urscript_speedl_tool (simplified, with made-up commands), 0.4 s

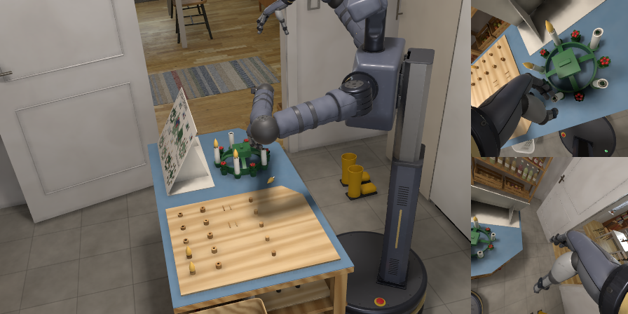R 104 680 2013, 0 100 0, -93 0 36, 96, tips 15 -12 123, 21 106 124, 4 106 125, -13 107 122, -28 104 102. L 34 1029 1712, 41 90 15, 85 -44 30, 26, tips 15 -26 124, 24 -68 125, 6 -67 125, -10 -40 66, -22 -39 59. Base. Camera 1161, -4 54 84, 100 8 0

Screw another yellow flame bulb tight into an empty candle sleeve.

right: speedl(in_tool([0.000, 0.000, 0.000, 0.00, 0.00, 0.00]), a=5)
right: rq_move(0)
right: set_thumb([0.000, 0.000, 0.000])
right: set_index([0.000, 0.000, 0.000])
right: set_middle([0.000, 0.000, 0.000])
right: set_ring([0.000, 0.000, 0.000])
right: set_little([0.000, 0.000, 0.000])
left: speedl(in_tool([0.001, 0.044, -0.093, 0.00, 0.00, 0.00]), a=5)
left: rq_move(186)
left: set_thumb([0.000, 0.000, 0.000])
left: set_index([0.000, 0.000, 0.000])
left: set_middle([0.000, 0.000, 0.000])
left: set_ring([0.000, 0.000, 0.000])
left: set_little([0.000, 0.000, 0.000])
set_base([0.000, 0.000, 0.000])
